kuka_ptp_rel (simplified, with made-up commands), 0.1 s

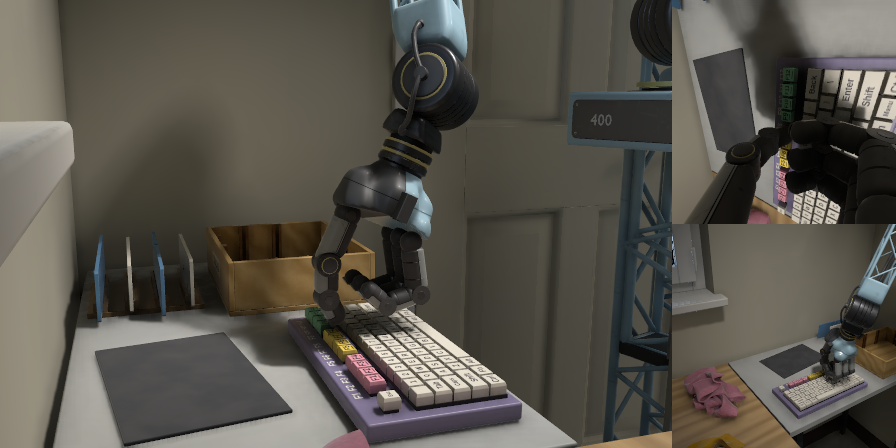R joints 34 47 33 133 -131 32 -49, 627 -66 62, 41 -12 -90, -87 25 -43, 0, tips 0 0 177, 30 14 132, 0 14 132, -30 14 132. Torso joints 534. Base. Camera 1053 587 306, -53 -82 -18, -84 54 0

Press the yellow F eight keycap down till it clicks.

PTP_REL {A1 0.20, A2 0.07, A3 0.10, A4 -0.03, A5 0.03, A6 0.02, A7 -0.19}
SET_thumb({thumb_x 0.0, thumb_y -0.5, thumb_z -1.1})
